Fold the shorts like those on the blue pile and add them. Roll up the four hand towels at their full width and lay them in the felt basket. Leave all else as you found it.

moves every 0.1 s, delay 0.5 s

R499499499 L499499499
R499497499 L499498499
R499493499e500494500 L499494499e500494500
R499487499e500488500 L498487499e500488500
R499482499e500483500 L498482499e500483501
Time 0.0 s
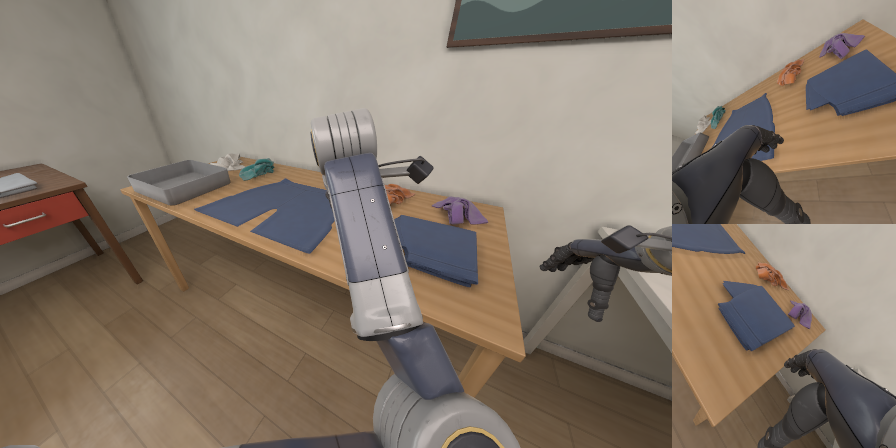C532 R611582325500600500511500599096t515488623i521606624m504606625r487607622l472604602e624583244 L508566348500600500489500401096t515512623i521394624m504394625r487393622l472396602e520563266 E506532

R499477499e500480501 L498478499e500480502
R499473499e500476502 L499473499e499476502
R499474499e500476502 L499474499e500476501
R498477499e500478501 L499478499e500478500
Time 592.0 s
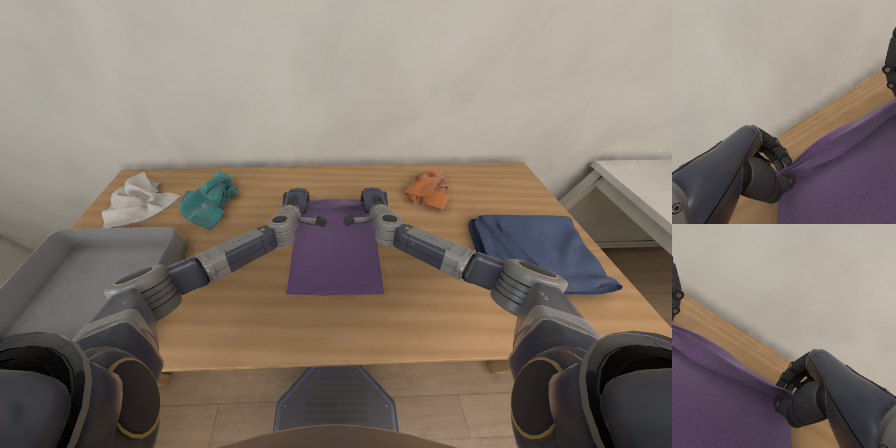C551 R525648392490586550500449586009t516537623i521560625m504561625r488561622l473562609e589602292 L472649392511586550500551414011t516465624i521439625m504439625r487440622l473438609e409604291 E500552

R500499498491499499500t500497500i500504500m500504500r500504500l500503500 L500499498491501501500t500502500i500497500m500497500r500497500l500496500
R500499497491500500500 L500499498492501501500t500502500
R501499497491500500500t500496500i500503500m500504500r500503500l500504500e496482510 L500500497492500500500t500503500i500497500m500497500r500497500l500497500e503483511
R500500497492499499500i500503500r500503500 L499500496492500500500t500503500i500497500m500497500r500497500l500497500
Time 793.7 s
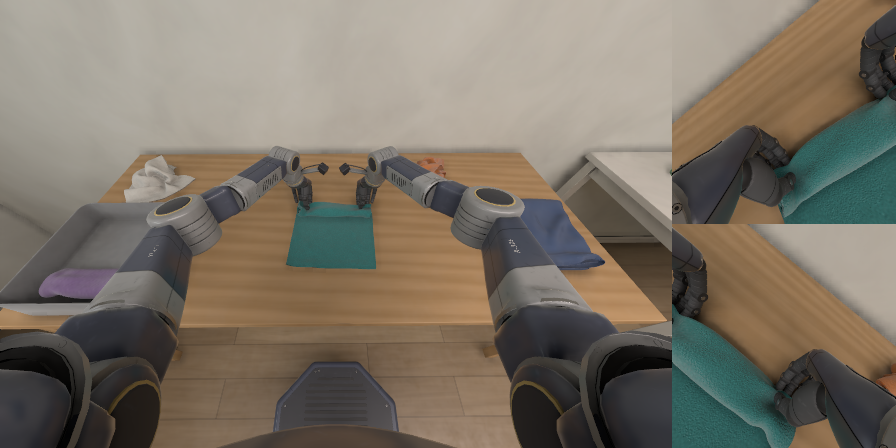C551 R522651392493595470492530595003t517542622i521560624m504560624r487558622l472560609e566577315 L474651393507595470492470405008t517463622i520441624m504439624r487442622l472440609e431581315 E500552

R500497498504501500500 L498499497505499500500r500501500
R500494496509501500500e521494497 L498496496509499500500t500489496i500508498r500502500l500501500e478500494
R501492495511501500500r500499500 L498494494511499500500t500489496m501504499l500502500e475498493
R501492494511501500500m500498500 L499493494511499500500t500489496
R501492495511501501500t500507498 L499493494511499499500i499508497r500501499
R501492495511501501500i500493498 L499493494511499499500t500489496
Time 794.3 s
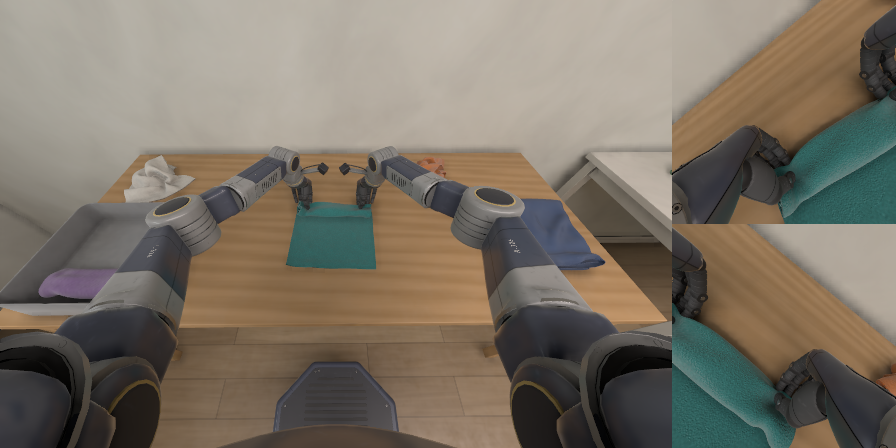C551 R522651392493595471492529595002t517542621i520559624m504559624r487556622l473558609e566577315 L474650393507596471492472404006t517462623i521442625m504440624r487443622l472442609e430581314 E500552

R501491493512501501500l500499500 L499491493512499499500r500501500
R500490490513501501500t500508498i500492498m500497499 L500490491513499499500
R500489489514501501500r500499500 L500490489513499499500i500509497
R500490489514501501500t500508497i500491497m500496499l500499500 L500490489513499500500l501501500
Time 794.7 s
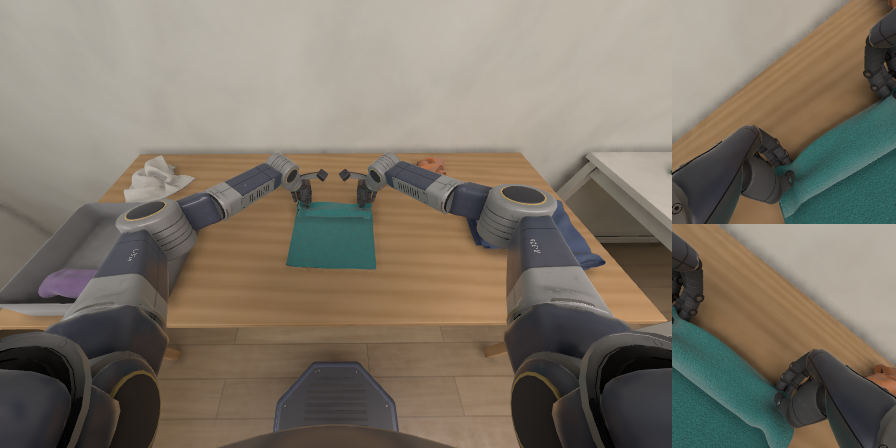C551 R522648391493599486494513599002t517542621i520559624m504559624r487556622l473558609e576574313 L473648391507599487493487401004t517461622i521442625m504442625r487445622l472444609e420580311 E500552

R501493489513502501500t500508497r500498500l500499500e513509490 L500492489514499500500m500504498
R501495488514502500500e511514489 L500494489515499499500
R500495488515501500500t500509497i499490497l500499500e511519487 L500495489515499499500
R500496488515501501500 L500496489514498499500e494522482
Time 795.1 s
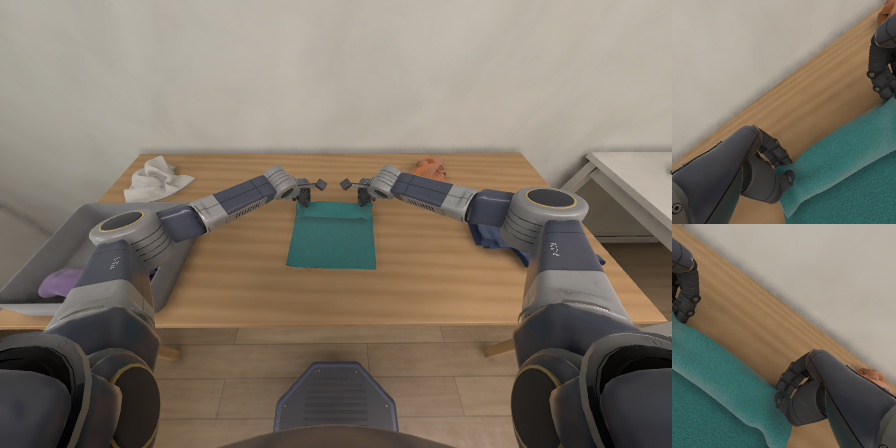C551 R523644389491599505495494600001t517543622i521560625m504558625r487556622l472557609e585572310 L473644389509599506495506400004t517460622i521442625m505441625r487446622l472444609e411582306 E500552

R500498489514501501500 L500498489514498499500e497522482
R500499489513501501500m500495498r500499500l500499500 L500499490513499500500e499524480
R501500489513501500500i500489496 L500500490513499500500e501526478
R500501489512501500500 L500501489513499500500
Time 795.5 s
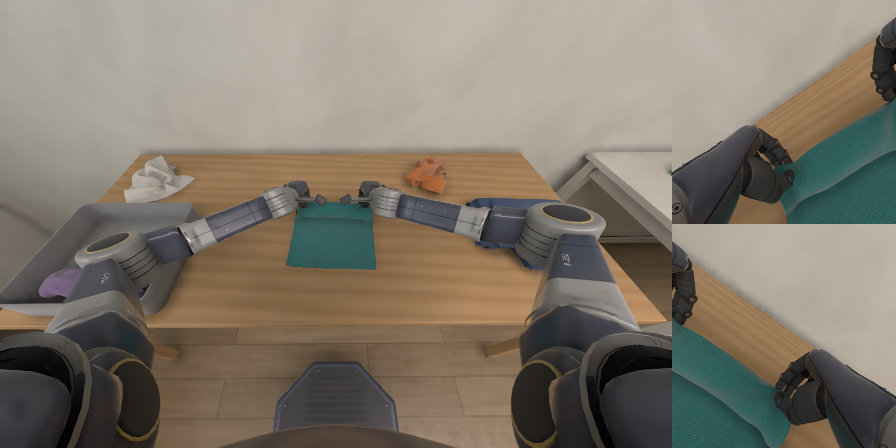C551 R523641385491596527498473596000t517543622i521559625m504558625r487554622l472556609e592576305 L473641386510596527497528404003t517460622i522442625m504441625r487446622l473445609e405588299 E500552

R500502486509501500500t500509496 L500502487509499500500
R500504484506501500500 L500503484506500500500
R500506482503500500500 L500505483
R500507482 L500507483
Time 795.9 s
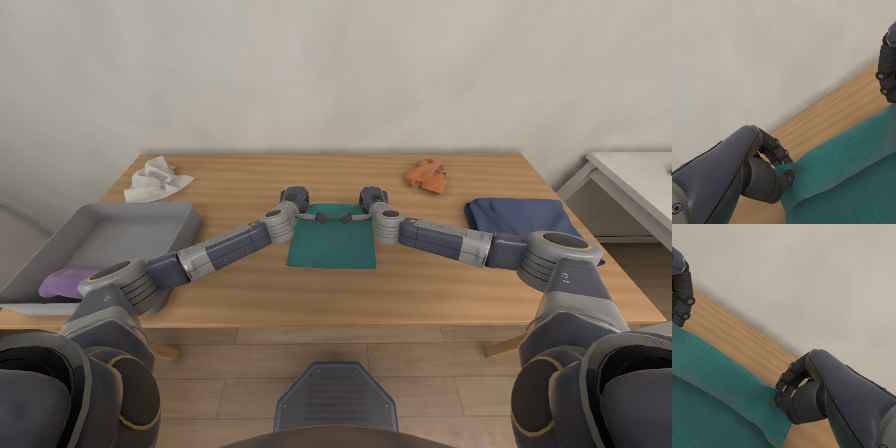C551 R523640381490589544500456590000t516544622i521560626m504558625r487553622l472555609e595587298 L473640383510589544499544410003t517459622i522442625m504441625r487446622l473445609e403598291 E500552

R500508483498500500500e503504494 L500509484498500500500
R501509484497500500500e503500497 L499509485497500500500
R500508487497499500500e503500497 L499508488496500500500
R500505490497500500500 L500505490497500500500
